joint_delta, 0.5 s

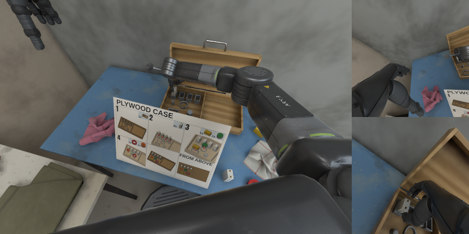R joints 75 16 -91 61 -139 71 -94, 641 -126 94, 1 1 -100, 88 -47 1, 49, tips 15 15 124, 24 79 125, 6 78 125, -10 40 66, -22 39 60. L joints 101 42 -54 105 74 -111 54, 455 197 496, 0 0 -100, -100 0 0, 96, tips 15 12 123, 21 -106 124, 4 -106 125, -13 -107 122, -28 -104 102. Torso joints 342. Base. Head -12 55. Camera 69 -14 643, 55 -12 -83, -21 -98 0

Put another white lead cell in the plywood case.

R558590526684533612518499t500501500i500499500m500500500r500500499l500500500 L501499500499500499500500 T499 B500500500
